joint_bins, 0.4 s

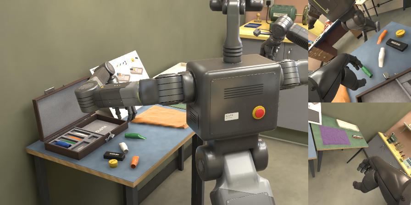R joints 65 82 -37 123 73 -89 46, 403 -379 281, 0 0 -100, 99 -17 1, 36, tips 15 21 125, 21 72 125, 4 73 125, -12 73 122, -27 75 109. L joints 71 50 -69 78 111 -104 -107, 428 294 97, 0 0 -100, 73 68 0, 36, tips 15 -21 125, 24 -72 125, 7 -72 125, -10 -40 66, -22 -39 60. Torso joints 303. Base. Camera -1264 649 862, 89 -26 -37, -29 -96 -2

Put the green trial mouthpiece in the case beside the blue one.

128 128 128 128 128 128 128 96 128 128 128 128 128 128 128 128 128 128 128 128 128 128 128 148 117 91 126 129 118 82 95 128 128 128 128 128 128 128 128 128 128 128 128 128 128 128 128 128 128 128
